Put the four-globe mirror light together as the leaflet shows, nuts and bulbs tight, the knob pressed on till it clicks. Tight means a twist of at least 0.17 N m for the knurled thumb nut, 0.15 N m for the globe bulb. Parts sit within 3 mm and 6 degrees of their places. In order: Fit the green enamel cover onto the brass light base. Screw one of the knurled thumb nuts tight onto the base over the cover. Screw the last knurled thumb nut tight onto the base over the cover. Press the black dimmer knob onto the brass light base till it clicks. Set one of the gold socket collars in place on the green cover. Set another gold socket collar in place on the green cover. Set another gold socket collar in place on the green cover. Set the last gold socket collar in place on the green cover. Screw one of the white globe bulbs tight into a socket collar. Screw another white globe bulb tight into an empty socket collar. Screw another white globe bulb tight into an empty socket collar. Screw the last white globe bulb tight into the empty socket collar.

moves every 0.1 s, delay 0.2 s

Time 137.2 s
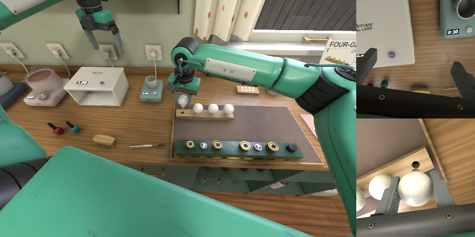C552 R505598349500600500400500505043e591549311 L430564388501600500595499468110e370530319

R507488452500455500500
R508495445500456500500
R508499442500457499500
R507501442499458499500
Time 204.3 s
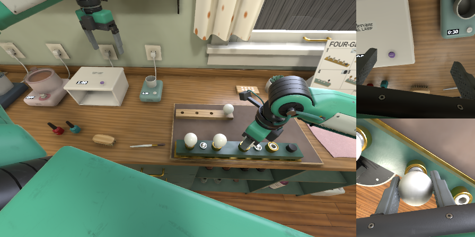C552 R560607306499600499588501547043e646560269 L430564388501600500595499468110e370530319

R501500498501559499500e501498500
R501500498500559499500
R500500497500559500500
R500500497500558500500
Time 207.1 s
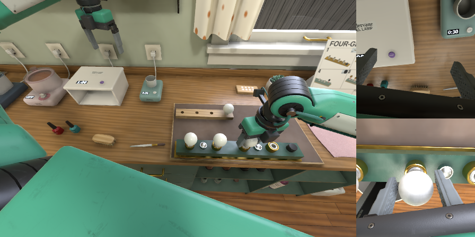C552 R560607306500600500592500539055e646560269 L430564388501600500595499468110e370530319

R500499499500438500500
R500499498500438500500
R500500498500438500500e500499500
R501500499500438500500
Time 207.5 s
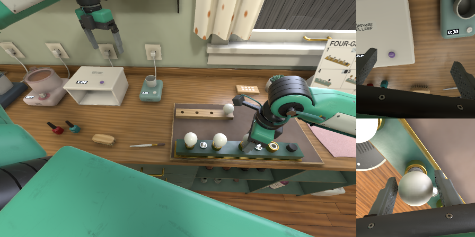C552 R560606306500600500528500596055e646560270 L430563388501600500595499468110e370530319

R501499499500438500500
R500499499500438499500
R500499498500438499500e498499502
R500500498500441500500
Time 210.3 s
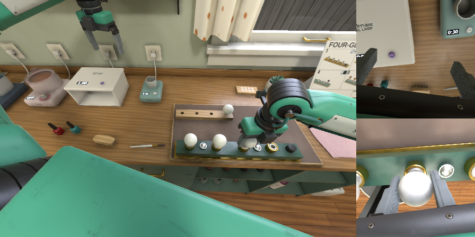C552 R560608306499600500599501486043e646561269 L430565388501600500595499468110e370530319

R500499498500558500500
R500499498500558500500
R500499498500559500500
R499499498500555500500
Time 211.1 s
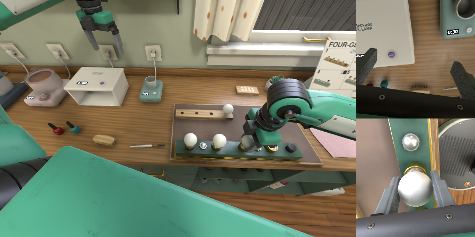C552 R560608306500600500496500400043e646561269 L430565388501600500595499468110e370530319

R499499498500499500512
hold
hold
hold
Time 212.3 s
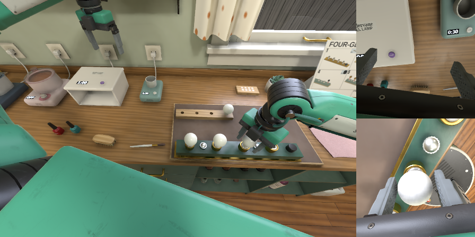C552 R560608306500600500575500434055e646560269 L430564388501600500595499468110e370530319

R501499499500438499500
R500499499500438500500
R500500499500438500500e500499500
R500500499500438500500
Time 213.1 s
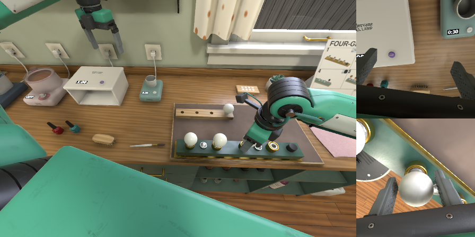C552 R560607306500600500538500592055e646560270 L430563388501600500595499468110e370530319

R501499499500438499500
R500500499499438500500
R500500499499438500500e499499501
R500500498500438500500
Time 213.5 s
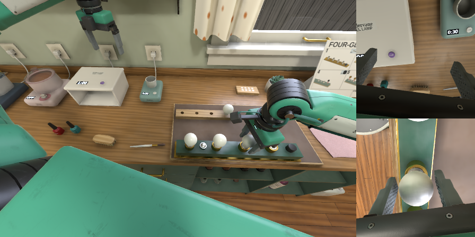C552 R560608306500600500452500588055e646561270 L430564388501600500595499468110e370530319

R500499498500440500500
R501499499500453500500
R501499499500469499479
R501499499500484499500
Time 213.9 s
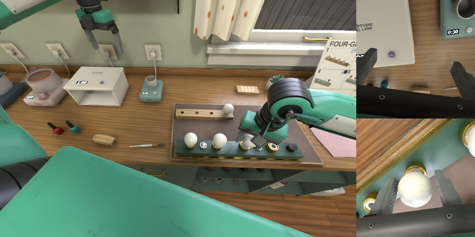C552 R560607306500600500405500531055e646561270 L430564388501600500595499468110e370530319

hold
hold
R500499499500504500500
R500500499500524501500
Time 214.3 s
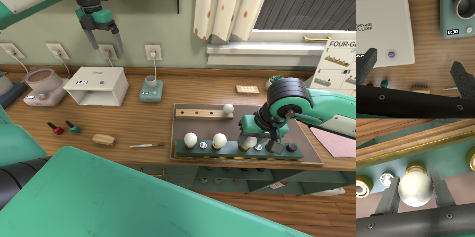C552 R560607306500600500401500511043e646561270 L430564388501600500595499468110e370530319

R500500499501545501500e500498499
R500500499501556500500
R500500499501558501500
R500500499501559501500
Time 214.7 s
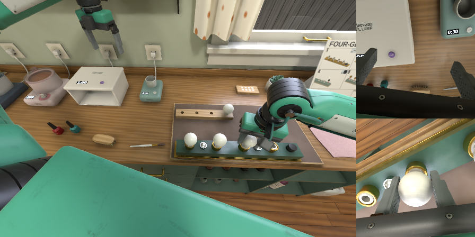C552 R560608306500600500414500551043e646560270 L430564388501600500595499468110e370530319

R500500499501559501500e499499500
R500500499501559501500
R500500499501558501500
R501500499502558500500
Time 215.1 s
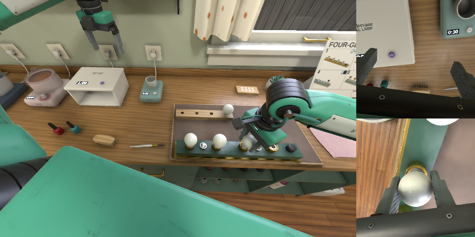C552 R560608306500600499481501598043e646560270 L430564388501600500595499468110e370530319

R501500499502559500500
R501500499502559500500e502499498
R501500498502559500500
R501500498501558499500
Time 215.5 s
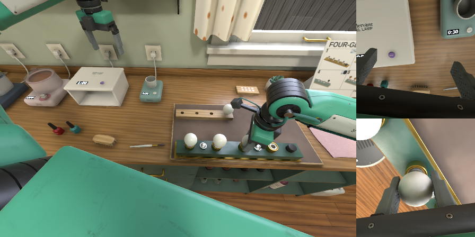C552 R560608306500600499561501579043e646561269 L430564388501600500595499468110e370530319

R501500498501558499500
R501500498500558499500e500499501
R500500498500559499500
R500500497500559499500
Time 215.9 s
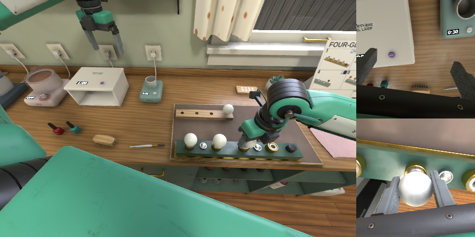C552 R560608306499600500600501497043e646561269 L430565388501600500595499468110e370530319

R500500497500559500500
R500500497500558500500e499499501
R500500497500558500500
R499500498500559500500
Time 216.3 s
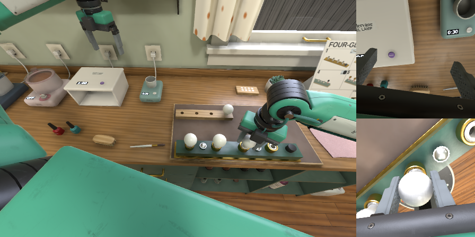C552 R560609306500600500572500430043e646561269 L430565388501600500595499468110e370530319

R501500499500557500500
R502500499500538500500
R502500498500517500500
hold
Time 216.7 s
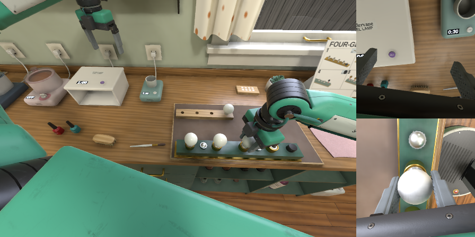C552 R560608306500600500501500400044e646561269 L430564388501600500595499468110e370530319

hold
R501500498500502500512
hold
hold
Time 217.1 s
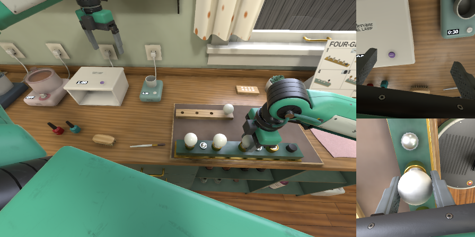C552 R560608306500600500498500400043e646561269 L430564388501600500595499468110e370530319

R500500499
R500498499
R500488499
R500475499e500484501 Le502498502
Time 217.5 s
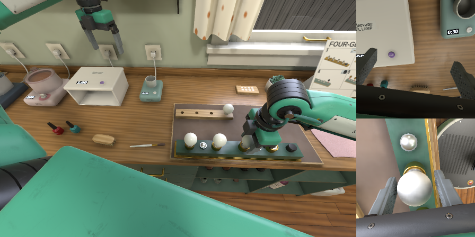C552 R560608306500600500496500400055e646561270 L430564388501600500595499468110e370530319

R500462499
R500456501500497500500
R499462507500486500500
R499473515500474500505e493476507
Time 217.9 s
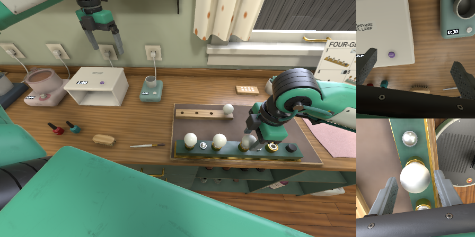C552 R560597306500600500497500400055e646553271 L430564388501600500595499468110e370530319

R498486523500461500500e491482510
R497493528500452500500e488495515
R496498531500448500500e486506519
R497499532500447500500
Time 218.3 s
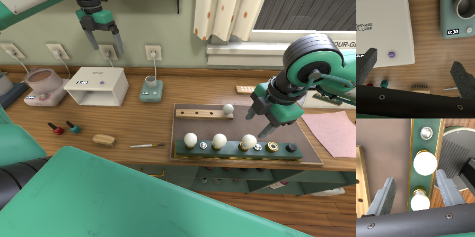C552 R559587315500600500547500412060e642547275 L430564388501600500595499468110e370530319

R497499532500446500500
R497499531501446500500
R497499531501446500500e487493514
R497500531501447500500e487488513
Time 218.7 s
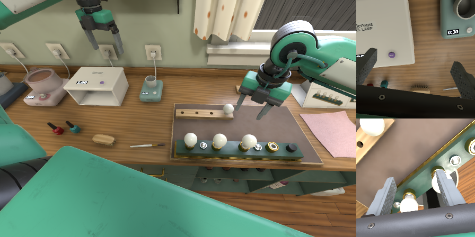C552 R558587327500600499592500460060e636550282 L430564388501600500595499468110e370530319

R497498532501447500500e485494515
R497500531501447500500e483503517
R497505528501450500500e485506515
R497512524501456500500
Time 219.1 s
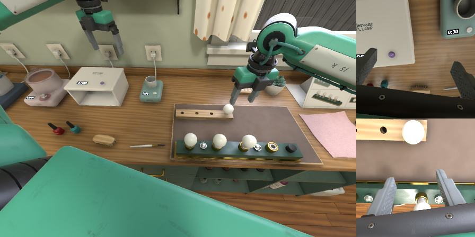C552 R556587343500600500590500544060e631547288 L430564388501600500595499468110e370530319

R499524516501468500500
R500534507500479500500
R501534502500488500500
R500526500501494500500
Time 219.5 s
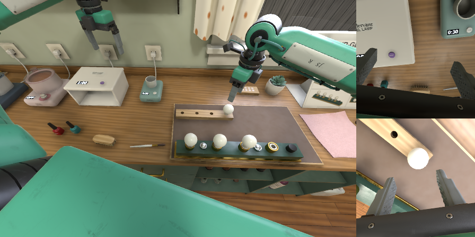C552 R555595350500600500561500579060e628553291 L430564388501600500595499468110e370530319

R500514498501497500500
R500505498
hold
hold
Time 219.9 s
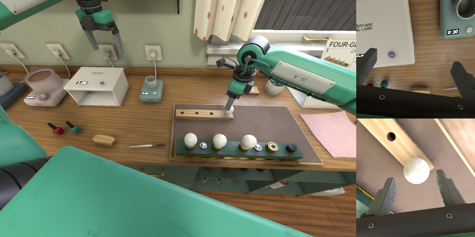C552 R555604350500600500553500585060e628557291 L430564388501600500595499468110e370530319

R502503499500501500500
R503509500
R503517500
R502521499
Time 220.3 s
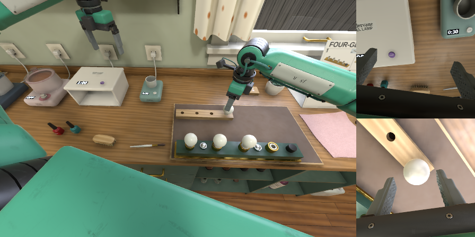C552 R555606350500600500554500584060e628557291 L430564388501600500595499468110e370530319

R501523498
R500520499
R500514499
R500507499
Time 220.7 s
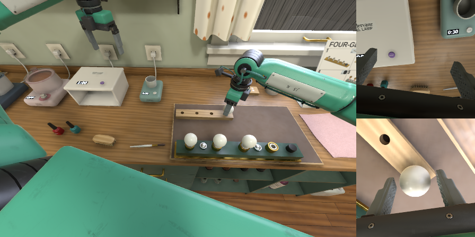C552 R555615350500600500554500584060e628562291 L430564388501600500595499468110e370530319

hold
hold
R501499499500500500478
hold
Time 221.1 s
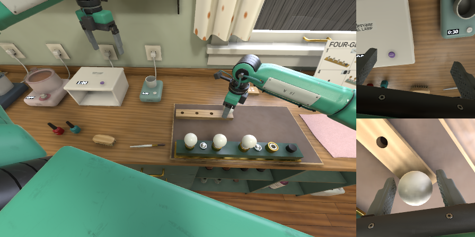C552 R555617351500600500554500584059e628563291 L430564388501600500595499468110e370530319

hold
hold
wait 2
R501487498500497500500
R501473498500492500500
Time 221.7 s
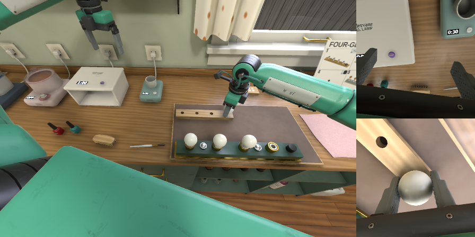C552 R555617350500600500553500584043e628563291 L430564388501600500595499468110e370530319

R501458497500486500500
R502452494500481500500
R507455488500472500500
R512465481500464500500
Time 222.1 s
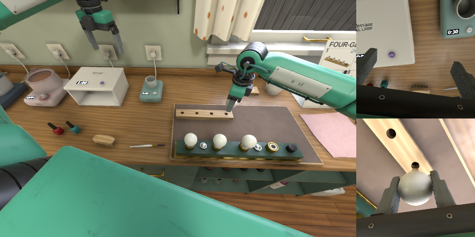C552 R556600349500600500533500594043e628556291 L430564388501600500595499468110e370530319

R518478472500455499500
R522487466499449499500
R524495463499447500500
R524498462499447500500e524502470
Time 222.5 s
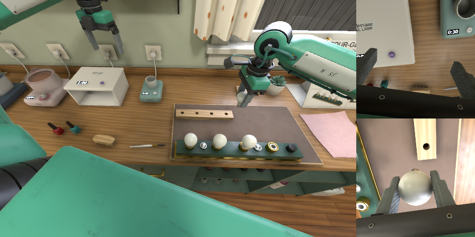C552 R562592340501600501477500597043e636552283 L430564388501600500595499468110e370530319

R524500462499446499500
R524500462499446499500
R524500462499446500500
R525500462499446500500
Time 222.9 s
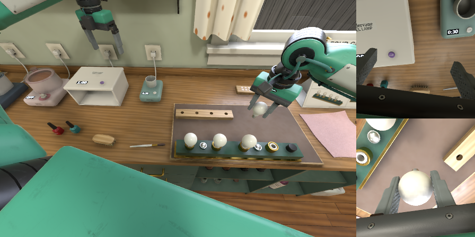C552 R573591323500600501411500545043e646553270 L430564388501600500595499468110e370530319

R524501462499446499500e519504462
R522502464499447499500e517504463
R517504472499454499500e512503470
R512505481499464500500
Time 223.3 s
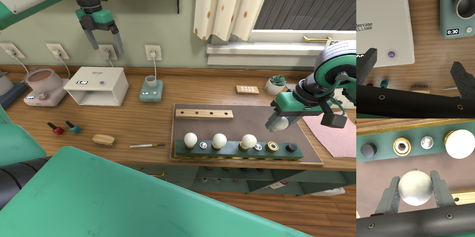C552 R582592310500600501402500479043e654555253 L430564388501600500595499468110e370530319

R506504491499479500500
R502501497500492500500
R500500499
hold
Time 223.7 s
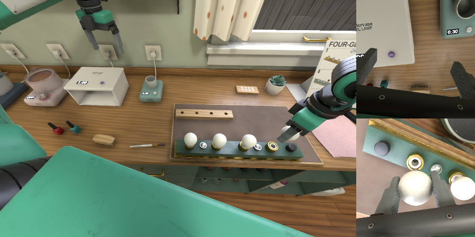C552 R585593305500600500415500447043e656557248 L430564388501600500595499468110e370530319

R500500498500499500500
R500504499500494500500
R501510500500489500500
R501516500500491500500
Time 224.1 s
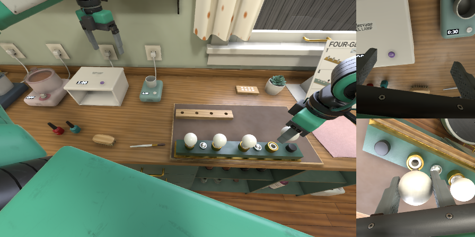C552 R585594305500600500417500444043e657557247 L430564388501600500595499468110e370530319

R500519499
R500516498
R500511499
R500508499
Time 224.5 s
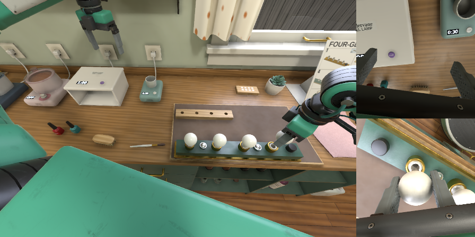C552 R585601305500600500422500438043e657560247 L430564388501600500595499468110e370530319

R500508499
R501508499
R501508499500504500500
R501505499500524500500
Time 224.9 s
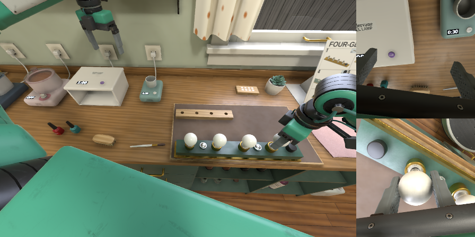C552 R585605305500600500422500438043e657562246 L430564388501600500595499468110e370530319

R500502499501546500500
R500502499501559500500e501500499
R500502499501562500500
R500502499500562500500
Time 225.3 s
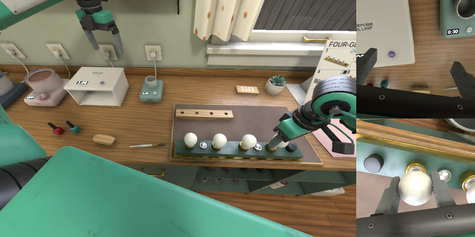C552 R586606305500600500400500498043e657563246 L430565388501600500595499468110e370530319

R500502499500561501500
R500502499501562501500e499500501
R500502499501562500500
R500502499501562501500
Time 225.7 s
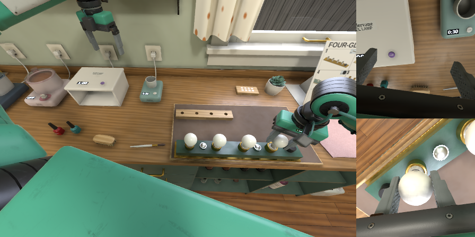C552 R586606306501600500427501568043e657563246 L430564388501600500595499468110e370530319

R500502499501562501500
R500502499501562501500e500499499
R500502499501562500500
R500502499501562500500
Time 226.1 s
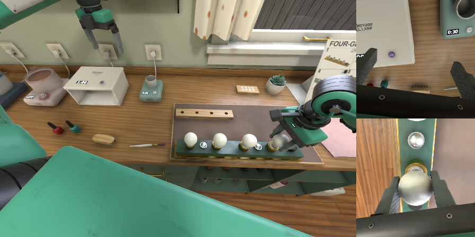C552 R585606305500600499506501600043e657562246 L430564388501600500595499468110e370530319

R500502499501561500500
R500502499502561500500
R500502499501562500500e500499500
R500502498501562500500
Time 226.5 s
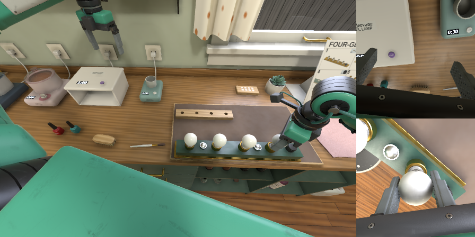C552 R585606306500600499581501559043e657563246 L430564388501600500595499468110e370530319

R500502498501562499500
R500502498500562500500
R500502498500562500500
R500502498500562500500e499500502
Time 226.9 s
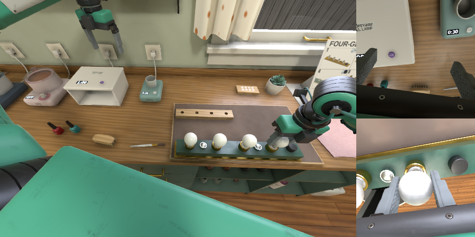C552 R586606306500600500593500464043e657562246 L430564388501600500595499468110e370530319

R500502498500561500500
R500502498500561500500
R500502498501562500500
R500502499501562501500e500501499
